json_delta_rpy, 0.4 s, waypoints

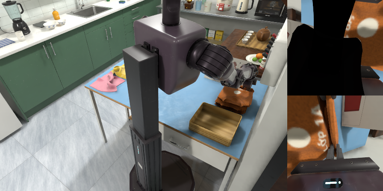R 711 -94 867, 39 1 -92, 86 34 37, 7. L 661 27 868, 43 -11 -90, -86 -34 -38, 8. Base. Camera -470 -609 1739, 40 66 -63, 83 -56 -6

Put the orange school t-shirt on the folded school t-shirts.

{"right": {"position": {"x": 9.1, "y": 2.6, "z": 6.0}, "rotation": {"roll": -0.1, "pitch": 0.0, "yaw": 0.0}, "grip": 0.23}, "left": {"position": {"x": 9.1, "y": 3.0, "z": 6.6}, "rotation": {"roll": 0.0, "pitch": 0.3, "yaw": 0.0}, "grip": 0.26}}
